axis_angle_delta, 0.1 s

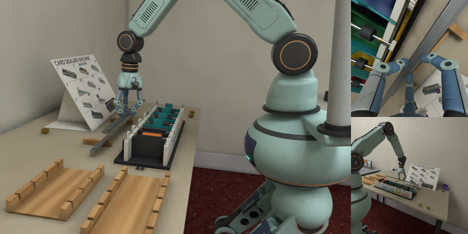R 495 -81 98, 1 0 -100, 100 0 1, 35, tips 0 -11 147, 28 17 147, -28 16 147. Base. Camera 222 853 368, 10 -96 -28, -99 -12 7

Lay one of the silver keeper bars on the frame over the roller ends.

position: -4.4 0.2 1.8; rotation: 0.03 1.00 0.06 0.5; gripper: 2.0; thumb: 0.0 0.7 -0.3; index: -0.1 -0.5 -0.2; middle: 0.0 -0.5 -0.1
base: 0.0 0.0 0.0
